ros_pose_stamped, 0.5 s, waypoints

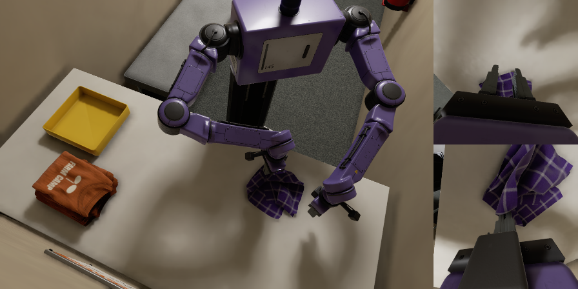R 414 -109 94, 0 -1 -100, 100 9 0, 2. L 591 14 92, 0 0 -100, 43 -90 0, 32. Base. Camera 812 -414 1093, -47 12 -87, 21 98 2
right_pose: {position: {x: 0.4138, y: -0.1094, z: 0.0938}, orientation: {x: 0.673, y: 0.740, z: -0.004, w: 0.002}}
right_gripper: {position: 0.0023}
left_pose: {position: {x: 0.5914, y: 0.0137, z: 0.0916}, orientation: {x: -0.976, y: -0.218, z: 0.002, w: 0.000}}
left_gripper: {position: 0.0322}
base: {forward: 0.0000, left: 0.0000, turn_left: 0.000}

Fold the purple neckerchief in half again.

right_pose: {position: {x: 0.4131, y: -0.1093, z: 0.0937}, orientation: {x: 0.673, y: 0.740, z: -0.004, w: 0.002}}
right_gripper: {position: 0.0051}
left_pose: {position: {x: 0.5756, y: 0.0003, z: 0.0828}, orientation: {x: -0.963, y: -0.268, z: 0.004, w: -0.004}}
base: {forward: 0.0001, left: 0.0000, turn_left: 0.000}
